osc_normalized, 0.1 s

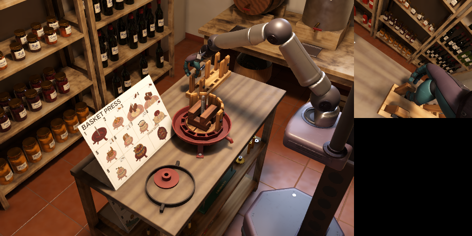R 696 37 134, 0 -1 -100, 100 3 0, 26, tips 15 26 125, 24 67 126, 6 68 125, -10 40 65, -21 39 59. Base. Camera -141 1279 1119, 46 -61 -65, -80 -60 0

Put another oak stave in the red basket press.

[-0.002, 0.003, -0.031, 0.006, -0.004, 0.007, 0.61, 0.000, 0.000, 0.000, 0.000, 0.000, 0.000, 0.000, 0.000, 0.000, 0.000, 0.000, 0.000, 0.000, 0.000, 0.000, 0.000, 0.000, 0.000]
